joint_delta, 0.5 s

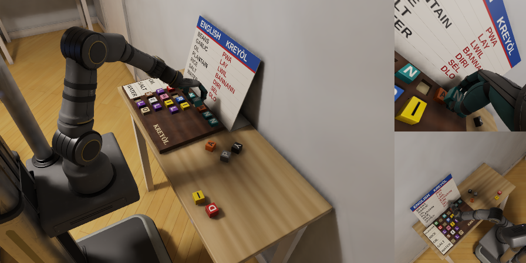R joints -30 18 1 115 -77 40 103, 511 142 85, 19 -19 -96, 94 -24 24, 26, tips 13 20 105, 17 58 105, 3 59 105. Torso joints 468. Base. Camera 102 -632 755, 34 64 -69, 88 -47 0

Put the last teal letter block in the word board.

R488574511437441437445486t501512497i500491498m500497499 B500500500
